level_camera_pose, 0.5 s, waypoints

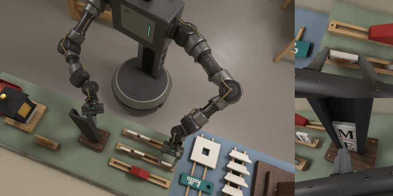R -199 1140 338, 11 57 -81, -99 1 -13, 0. L 190 1181 151, -25 72 -64, -93 0 35, 68. Base. Camera 1227, 7 91 41, 100 -7 0
R450785335511557419401501487000 L547795288475572436407500535068 B500500500

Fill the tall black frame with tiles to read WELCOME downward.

L548796288476572435406500535047
